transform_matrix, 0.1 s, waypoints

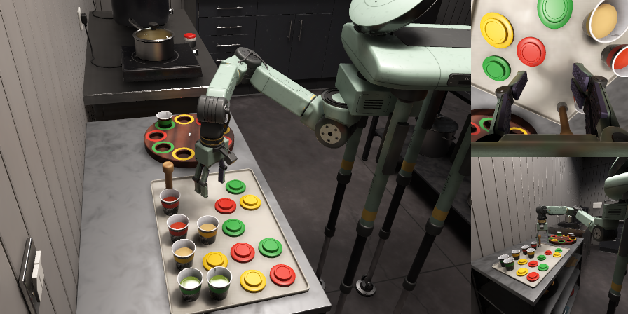R 624 182 909, -1 0 -100, 71 71 -1, 70. Base. Camera 626 1120 1657, -6 -82 -57, -100 4 5
matrix: -0.707 0.707 -0.006 0.624 0.707 0.707 -0.005 0.182 0.001 -0.008 -1.000 0.909; gripper: 0.070
base: 0.000 0.000 0.000

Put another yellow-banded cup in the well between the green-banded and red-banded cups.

matrix: -0.703 0.712 0.000 0.628 0.712 0.703 0.004 0.235 0.003 0.003 -1.000 0.907
